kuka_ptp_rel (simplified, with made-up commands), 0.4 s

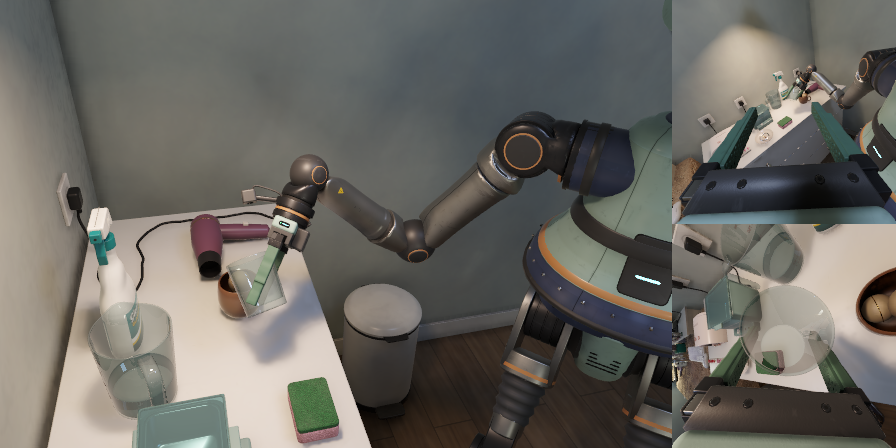R joints 6 32 49 106 -132 96 40, 411 -549 126, 70 -1 -72, -67 -36 -65, 75. L joints 47 36 -3 132 -73 72 -13, 326 69 426, 15 -98 -14, -98 -12 -16, 80. Torso joints 323. Camera 963 -95 729, -74 -41 -54, -50 86 3

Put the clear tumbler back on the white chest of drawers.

R: PTP_REL {A1 -2.82, A2 3.03, A3 -5.70, A4 4.51, A5 -2.75, A6 0.55, A7 -6.54}
R: GRIP(64.0)
L: PTP_REL {A1 0.10, A2 0.00, A3 -0.03, A4 -0.06, A5 0.01, A6 0.01, A7 0.03}
